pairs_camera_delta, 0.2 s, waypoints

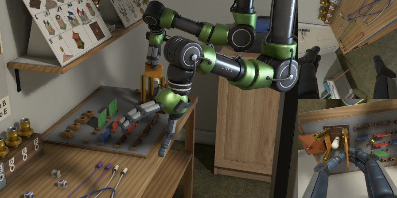R 21 -143 1902, -10 93 35, -35 30 -89, 0, tips 0 -9 145, 12 8 146, -12 7 147. L -12 98 1154, -63 78 -2, 64 54 55, 126, tips 0 75 145, 12 -74 147, -12 -74 147. Base. Camera 790, 0 -93 -37

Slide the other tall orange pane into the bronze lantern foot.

R: position x=-5 y=+5 z=+3 rotation rx=-1.6 ry=+1.4 rz=-3.4 thumb thumb_x=+0 thumb_y=+8 thumb_z=-4 index index_x=+0 index_y=-6 index_z=-2 middle middle_x=+0 middle_y=-8 middle_z=-3 | L: position x=+0 y=+0 z=+0 rotation rx=-0.1 ry=+0.0 rz=+0.0 | base forward=+0 left=+0 turn_left=+0.0
